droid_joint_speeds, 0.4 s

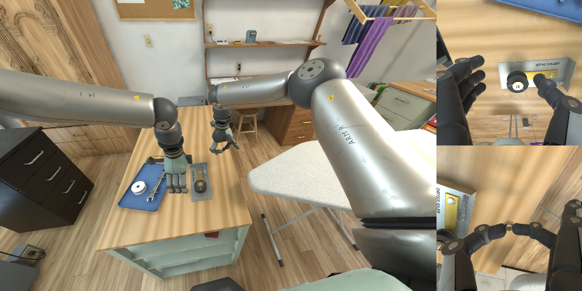R joints 112 10 -133 69 -60 33 -144, 652 -138 93, 0 -1 -100, 41 -91 1, 7, tips 0 -13 128, 23 85 142, 0 12 130, -23 86 142. L joints 119 14 -121 103 -61 22 -14, 503 55 119, -1 0 -100, 98 -19 -1, 72, tips 0 46 145, 23 -44 147, 0 -44 147, -23 -44 147. Torso joints 651. Base. Head -11 42. Camera 139 -17 605, 73 -15 -67, -20 -98 0

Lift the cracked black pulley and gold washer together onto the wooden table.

[0.00, 0.00, 0.00, -0.02, 0.00, 0.02, 0.00, 1.00, 0.000, 0.000, 0.000, 0.000, 0.000, 0.000, 0.000, 0.000, 0.000, 0.000, 0.000, 0.000, -0.18, -0.41, 0.07, -0.40, -0.01, 0.03, 0.07, 0.43, 0.000, 0.000, 0.000, 0.000, 0.000, 0.000, 0.000, 0.000, 0.000, 0.000, 0.000, 0.000, 0.000, 0.000, 0.000, 0.000, 0.00, 0.00]
